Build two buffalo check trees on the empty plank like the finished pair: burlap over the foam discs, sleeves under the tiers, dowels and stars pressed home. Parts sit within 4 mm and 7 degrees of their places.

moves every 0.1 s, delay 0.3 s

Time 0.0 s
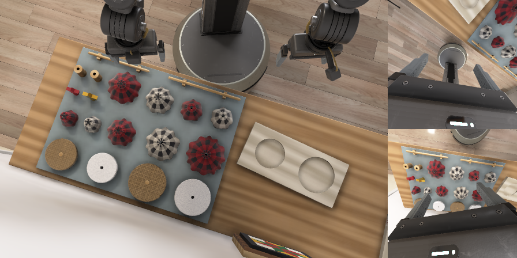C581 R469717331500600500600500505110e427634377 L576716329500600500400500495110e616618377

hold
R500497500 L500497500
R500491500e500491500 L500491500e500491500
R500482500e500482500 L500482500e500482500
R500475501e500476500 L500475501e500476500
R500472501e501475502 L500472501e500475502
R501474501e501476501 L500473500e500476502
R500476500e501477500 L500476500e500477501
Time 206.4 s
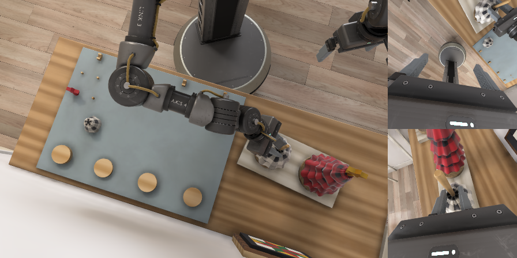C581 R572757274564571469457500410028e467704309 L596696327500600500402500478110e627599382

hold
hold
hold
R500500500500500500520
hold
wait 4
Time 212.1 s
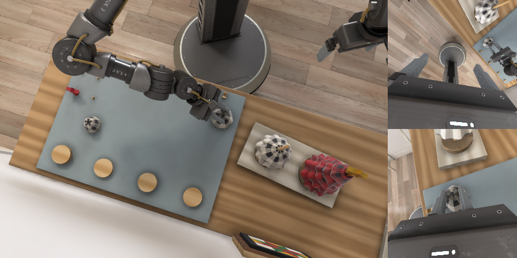C581 R532781305564571470457500410029e426717336 L596696327500600500402500478110e627599382

R518446488501500501500
R521445485501500502500e525461468
R523447482502500504500
R524448481502500505500
R523447482
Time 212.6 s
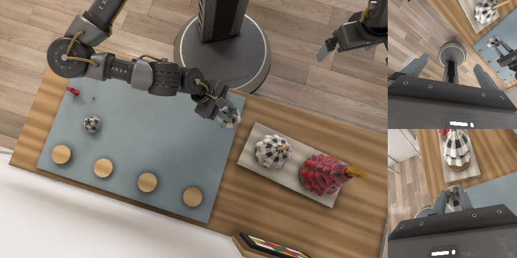C581 R537758301564571470457500410029e429706328 L596696327500600500402500478110e626599382

R521444484500500500500
R521445484499500497500
R524449482498500496500
R533462475
R542477469499500498500
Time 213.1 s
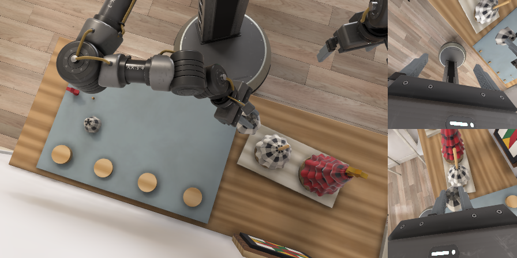C581 R548731292561574471457500410029e444685315 L596696327500600500402500478110e626599382

R546495467e542495486
R544507469
R529517478
R513522489
R502517497
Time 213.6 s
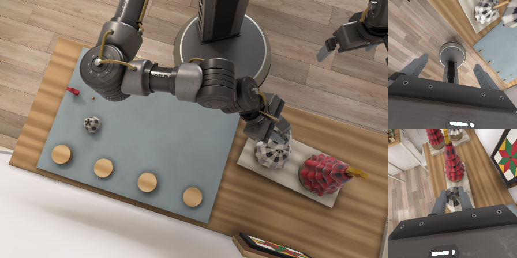C581 R567718278564571471458501409029e460676308 L596696327500600500402500478110e626599382

hold
hold
hold
hold
hold
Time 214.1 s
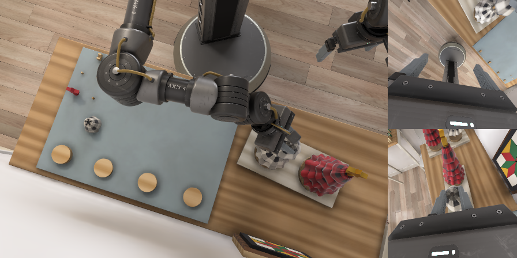C581 R572724274564571470457500410029e468680306 L595696327500600500402500478110e626599382

R499500500
R498501500
R499502500
R500504500
R500505500
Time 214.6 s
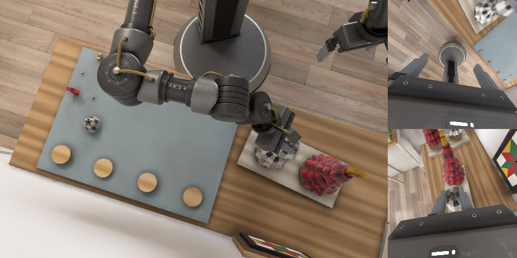C581 R572724274564571470457500410029e468680306 L596696327500600500402500478110e626599382

R500506500
R500506500
hold
hold
hold
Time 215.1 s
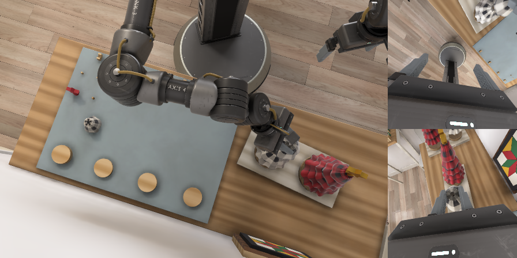C581 R572727274564571470457500410029e467682306 L596696327500600500402500478110e627599382

R499511500
R499522500
R499534500
R500536499
R500534500
R500527501
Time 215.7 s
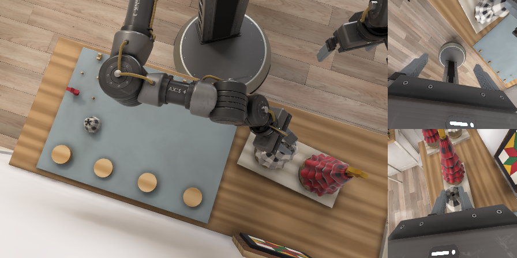C581 R572732274564571470457500410029e467685306 L596696327500600500402500478110e627599382

R500520501
R500515501
R500508500
hold
hold
